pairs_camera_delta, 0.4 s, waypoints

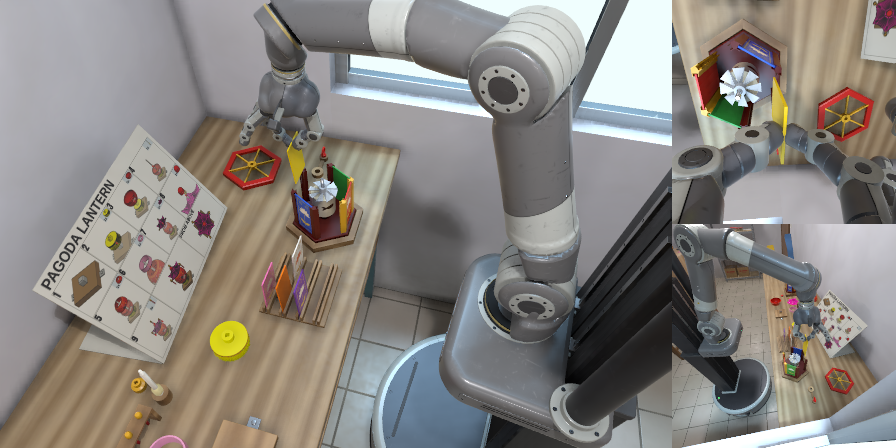R -91 -175 1014, -4 52 86, -95 -28 12, 0, tips 0 -12 175, 30 95 176, 0 8 178, -30 95 176. Base. Camera 970, -2 -61 -79

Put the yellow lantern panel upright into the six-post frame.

position x=-2 y=+6 z=+12 rotation rx=+0.1 ry=-1.9 rz=-1.7 thumb thumb_x=+0 thumb_y=+12 thumb_z=-5 index index_x=+0 index_y=+0 index_z=+0 middle middle_x=+0 middle_y=-20 middle_z=-10 ring ring_x=+0 ring_y=+0 ring_z=+0 | base forward=+0 left=+0 turn_left=+0.0
